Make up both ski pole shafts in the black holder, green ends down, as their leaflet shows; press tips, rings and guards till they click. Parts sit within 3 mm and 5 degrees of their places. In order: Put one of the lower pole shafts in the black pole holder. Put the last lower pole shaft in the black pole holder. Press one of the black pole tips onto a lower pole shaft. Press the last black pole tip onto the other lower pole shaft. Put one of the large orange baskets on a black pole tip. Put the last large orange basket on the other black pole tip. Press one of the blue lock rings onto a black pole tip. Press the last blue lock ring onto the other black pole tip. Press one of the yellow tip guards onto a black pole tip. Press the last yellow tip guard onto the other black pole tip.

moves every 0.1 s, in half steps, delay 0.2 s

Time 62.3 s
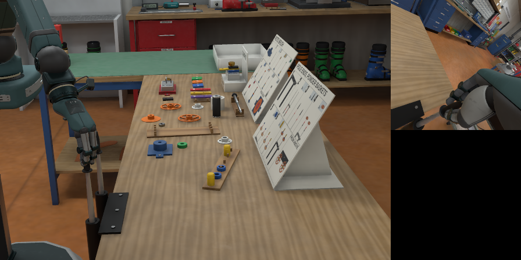C519 R434610527501600498555497417006t514534624i524555625m506555625e375510612

R499526501
R499530501
R499536501
R499538501
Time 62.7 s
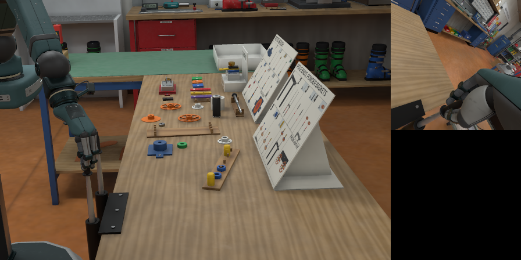C519 R434614527501600497555497417006t514534624i524555625m506555625e375512611

R500534503
R500528503
hold
R499506501
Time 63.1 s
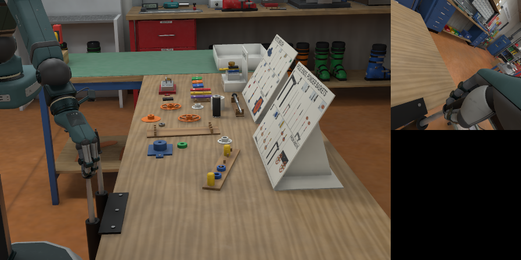C519 R435617527501600497555496417005t514534625i524555625m506554625e376514609

R499494501
R499482501
R499474501t502510497
R500480500t502508498i499494498m500497499
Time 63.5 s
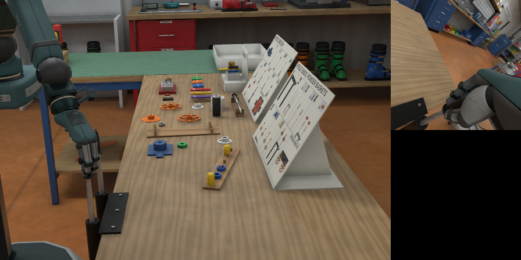C519 R434616527501600498555498417006t514534625i524555625m506555625e376513610

hold
R500500500t501508498
Ri498494498
hold
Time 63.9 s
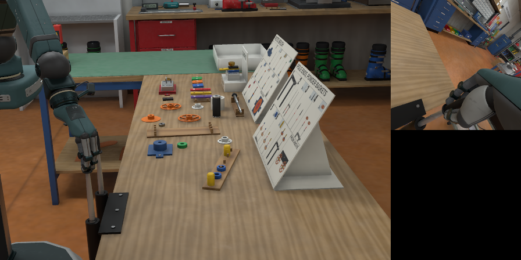C519 R434613527501600498555498417006t515534625i525555625m506555625e375511611

hold
R500510500t500504499i499497499m500499499
R500520500t500501500i501500500m500499500
Rt500498500i500502500m500502500
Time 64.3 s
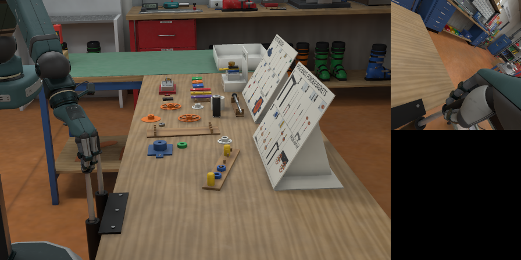C519 R434614527501600498555498417007t515533625i525555626m506555625e375512611

Rt500496500i500504500m500504500
Rt500490499i500513500m500512500
Rt500489499i499516499m500516500
Rt500494499i499511499m500512500
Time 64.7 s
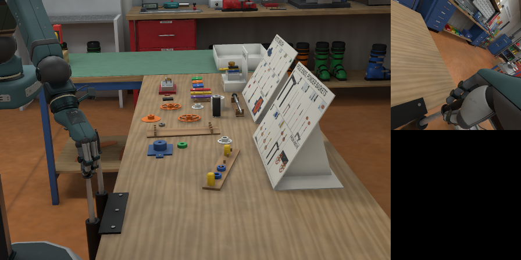C519 R434616527501600498555498417016t515529625i525560626m506559625e376513610

R500498500t500498500i499504500m501505500
hold
hold
R500482500t500497500i500503500m500504500
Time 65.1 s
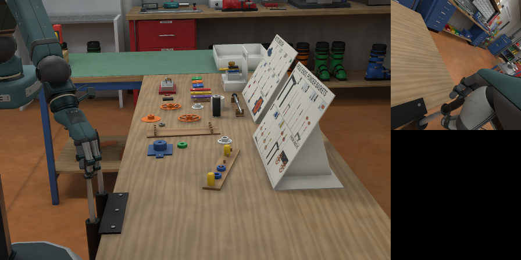C519 R434615527501600498555498417033t515523624i524571625m506571625e376512610

R500458500i500504500
R500428503
R500410508
R505414537500496500500
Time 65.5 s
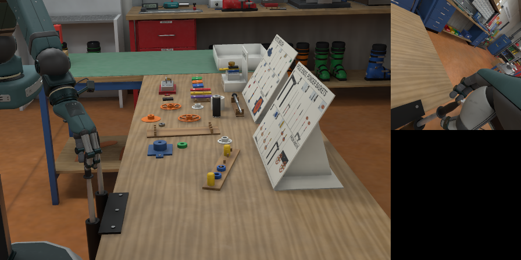C519 R434607527501600497555497417039t515520624i524574626m506574625e374509613

R511432569500492500500
R516454593501488501500
R518472605501486501500
R520486609501486501500
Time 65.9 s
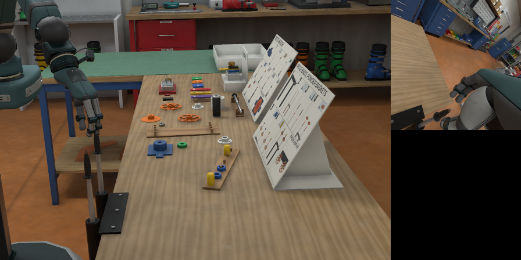C519 R436592540501600497560497420040t515520624i524574626m506575625e369498625

R518494611501484501500
R520500612501484501500
R519504614501482501500
R520506612501482501500
